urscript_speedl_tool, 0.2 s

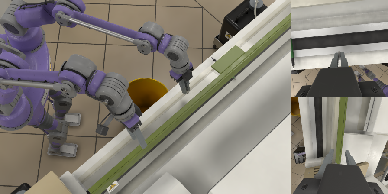R -32 1226 370, 27 92 -29, 61 -39 -68, 36. L 141 1498 655, 20 96 -22, -74 0 -67, 7. Camera 2540, -1 92 38, 100 1 0

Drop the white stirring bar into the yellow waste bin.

speedl(in_tool([0.000, 0.000, 0.000, 0.00, 0.00, 0.00]), a=5) # right
rq_move(140) # right
speedl(in_tool([-0.007, -0.002, -0.032, 0.00, 0.00, 0.00]), a=5) # left
rq_move(254) # left
